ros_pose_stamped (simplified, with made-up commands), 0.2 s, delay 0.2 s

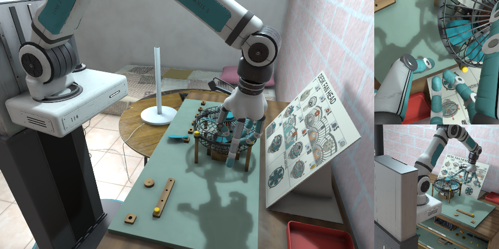R 613 75 179, -13 9 -99, 90 42 -8, 22, tips 0 -19 147, 110 -35 132, 11 15 146, -11 15 146, -111 -36 131. Base. Camera 731 -505 567, -35 78 -52, 91 41 0
pose: {position: {x: 0.6130, y: 0.0750, z: 0.1792}, orientation: {x: -0.537, y: -0.840, z: -0.003, w: 0.082}}
gripper: {position: 0.0218}
thumb: {thumb_x: 0.0000, thumb_y: -0.0191, thumb_z: 0.1467}
index: {index_x: 0.1101, index_y: -0.0353, index_z: 0.1318}
middle: {middle_x: 0.0113, middle_y: 0.0152, middle_z: 0.1464}
ring: {ring_x: -0.0110, ring_y: 0.0151, ring_z: 0.1462}
little: {little_x: -0.1110, little_y: -0.0361, little_z: 0.1310}
base: {forward: 0.0000, left: 0.0000, turn_left: 0.000}

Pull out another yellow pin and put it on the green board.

pose: {position: {x: 0.6469, y: 0.1226, z: 0.1629}, orientation: {x: -0.443, y: -0.889, z: -0.044, w: 0.104}}
gripper: {position: 0.0220}
thumb: {thumb_x: 0.0000, thumb_y: -0.0193, thumb_z: 0.1462}
index: {index_x: 0.1139, index_y: -0.0370, index_z: 0.1279}
middle: {middle_x: 0.0114, middle_y: 0.0156, middle_z: 0.1466}
ring: {ring_x: -0.0111, ring_y: 0.0152, ring_z: 0.1462}
little: {little_x: -0.1126, little_y: -0.0368, little_z: 0.1292}
base: {forward: 0.0000, left: 0.0002, turn_left: 0.000}
